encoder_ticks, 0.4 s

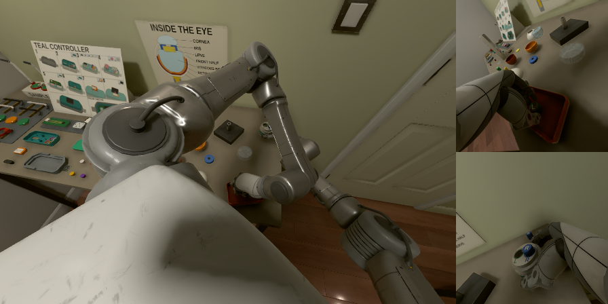R joints 58 -7 -81 48 36 -2 96, 617 365 28, -28 84 -47, 95 32 0, 65, tips 11 6 134, 26 87 135, 7 88 135, -11 47 60. L joints 77 38 -107 123 -97 93 32, 308 201 34, 0 0 -100, 32 -95 0, 28, tips 15 -28 134, 26 -73 136, 6 -72 135, -11 -45 63. Torso joints 833. Base. Head 50 54. Camera 103 58 625, 37 45 -81, 77 -64 0
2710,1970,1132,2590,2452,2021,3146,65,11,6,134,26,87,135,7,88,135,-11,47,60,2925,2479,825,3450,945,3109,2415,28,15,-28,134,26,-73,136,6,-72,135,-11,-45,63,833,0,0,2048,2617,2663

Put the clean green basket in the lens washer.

2708,1969,1133,2588,2452,2021,3145,50,14,23,134,25,78,134,6,79,134,-11,46,60,2937,2487,833,3464,960,3115,2417,30,15,-28,134,26,-75,136,6,-73,135,-11,-44,70,832,0,0,2048,2616,2663
